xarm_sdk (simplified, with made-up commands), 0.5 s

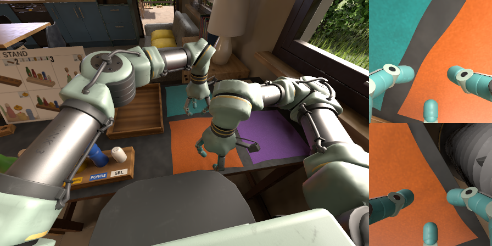R 299 -148 62, 0 0 -100, -46 89 0, 43, tips 0 -30 146, 26 15 146, -26 15 146. L 532 -143 63, 0 0 -100, -54 -84 0, 44, tips 0 30 147, 26 -15 147, -26 -15 147. Base. Head -10 48. Camera 104 -16 477, 65 -11 -75, -17 -98 0
right.set_servo_cartesian([298.9, -147.5, 62.2, -180.0, -0.3, -152.8])
right.set_gripper_position(259)
right.move_thumb(0.0, -29.7, 146.4)
right.move_index(25.8, 14.7, 146.4)
right.move_middle(-25.6, 14.7, 146.5)
left.set_servo_cartesian([532.0, -143.3, 63.3, -180.0, 0.3, -32.7])
left.set_gripper_position(262)
left.move_thumb(0.0, 30.1, 146.7)
left.move_index(25.7, -14.7, 146.5)
left.move_middle(-26.1, -14.6, 146.5)
base.move(0.0, 0.0, 0.0)
head.move(-10.0, 48.1)

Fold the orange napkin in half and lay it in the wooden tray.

right.set_servo_cartesian([296.7, -138.0, 49.3, -180.1, -0.2, -152.8])
right.set_gripper_position(260)
right.move_thumb(0.0, -30.0, 146.4)
right.move_index(25.5, 14.6, 146.0)
right.move_middle(-26.3, 14.5, 146.0)
left.set_servo_cartesian([531.5, -150.3, 49.8, -180.0, 0.1, -32.7])
left.set_gripper_position(261)
left.move_thumb(0.0, 30.2, 146.7)
left.move_index(25.6, -14.7, 146.5)
left.move_middle(-26.2, -14.7, 146.5)
base.move(0.0, 0.1, 0.0)
head.move(-10.1, 48.1)
